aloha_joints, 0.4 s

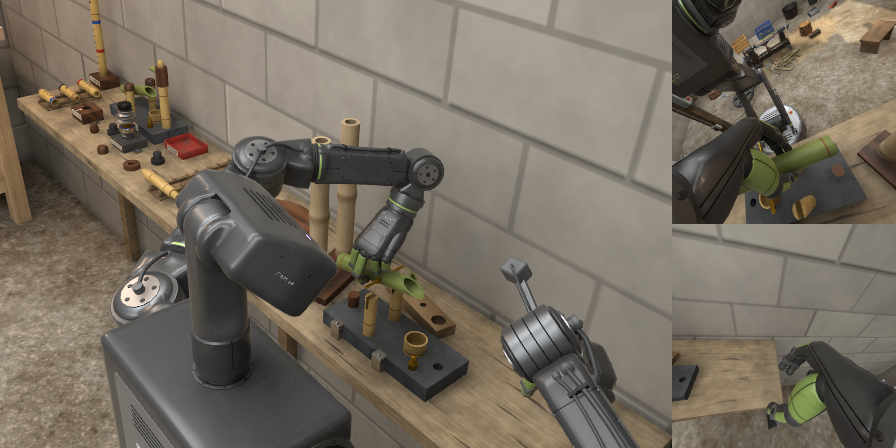R joints 117 68 -78 136 84 -89 102, 389 -202 312, 17 38 -91, 91 -42 -1, 51, tips 15 14 125, 24 79 125, 6 80 125, -10 40 66, -21 39 60. L joints 109 30 -115 64 123 -110 -138, 498 268 177, 13 16 -98, 98 13 15, 26, tips 15 -25 124, 23 -66 125, 6 -66 125, -10 -42 56, -22 -42 51. Torso joints 346. Base. Camera -273 -532 971, 55 64 -53, 78 -63 4
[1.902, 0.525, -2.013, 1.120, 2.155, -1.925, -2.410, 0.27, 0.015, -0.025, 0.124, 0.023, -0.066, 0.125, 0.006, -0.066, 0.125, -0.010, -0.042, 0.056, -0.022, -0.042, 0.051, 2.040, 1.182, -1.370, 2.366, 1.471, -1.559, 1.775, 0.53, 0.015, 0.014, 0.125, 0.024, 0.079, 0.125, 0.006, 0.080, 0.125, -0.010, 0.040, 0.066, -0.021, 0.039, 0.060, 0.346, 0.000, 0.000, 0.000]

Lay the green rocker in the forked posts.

[1.818, 0.492, -2.020, 1.007, 2.054, -1.891, -2.543, 0.12, 0.017, -0.048, 0.117, 0.022, -0.053, 0.122, 0.005, -0.057, 0.121, -0.010, -0.042, 0.057, -0.021, -0.042, 0.051, 2.041, 1.184, -1.369, 2.367, 1.473, -1.560, 1.775, 0.53, 0.015, 0.014, 0.125, 0.024, 0.080, 0.125, 0.006, 0.080, 0.125, -0.010, 0.040, 0.065, -0.021, 0.039, 0.059, 0.346, 0.000, 0.000, 0.000]
